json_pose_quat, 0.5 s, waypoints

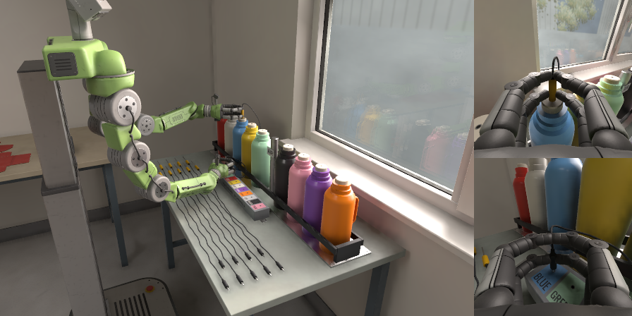R 596 175 94, 70 72 -2, 72 -70 -1, 0, tips 18 -6 129, 18 3 129, -18 10 129, -18 -11 129. L 714 261 312, 86 -51 -1, -51 -86 -1, 1, tips 19 8 146, 18 -9 146, -18 -13 147, -18 12 147. Base. Camera -21 -1279 791, 39 83 -39, 91 -42 -1
{"right": {"position": [0.596, 0.175, 0.094], "rotation": [0.276, -0.659, -0.274, -0.644], "gripper": 0.000, "thumb": [0.018, -0.006, 0.129], "index": [0.018, 0.003, 0.129], "middle": [-0.018, 0.010, 0.129], "ring": [-0.018, -0.011, 0.129]}, "left": {"position": [0.714, 0.261, 0.312], "rotation": [0.183, 0.684, -0.188, 0.681], "gripper": 0.001, "thumb": [0.019, 0.008, 0.146], "index": [0.018, -0.009, 0.146], "middle": [-0.018, -0.013, 0.147], "ring": [-0.018, 0.012, 0.147]}, "base": [0.000, 0.000, 0.000]}

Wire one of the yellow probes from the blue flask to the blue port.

{"right": {"position": [0.592, 0.172, 0.070], "rotation": [0.275, -0.660, -0.274, -0.643], "thumb": [0.018, 0.014, 0.114], "index": [0.018, -0.025, 0.103], "middle": [-0.018, -0.020, 0.104], "ring": [-0.018, 0.019, 0.105]}, "left": {"position": [0.715, 0.259, 0.311], "rotation": [0.184, 0.685, -0.189, 0.680], "gripper": 0.000, "thumb": [0.019, 0.001, 0.143], "index": [0.018, 0.000, 0.142], "middle": [-0.018, -0.001, 0.143], "ring": [-0.018, 0.000, 0.142]}}
